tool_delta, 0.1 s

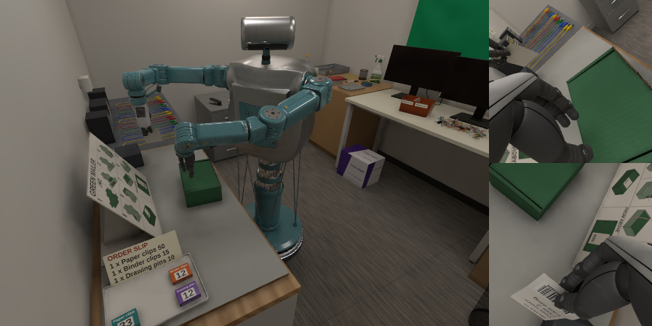R -424 479 1030, -15 82 55, 16 57 -80, 0, tips 15 39 124, 22 49 125, 4 50 125. L -217 543 804, 0 100 1, 47 0 -88, 36, tips 15 -21 124, 21 -72 125, 4 -73 125. Base. Camera 1493, -1 54 84, 100 1 0

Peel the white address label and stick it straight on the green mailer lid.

R523514492502489484500t501517494i498490496m500495498 L500500500500500500499t500500501i500500500m500500500 B500500500
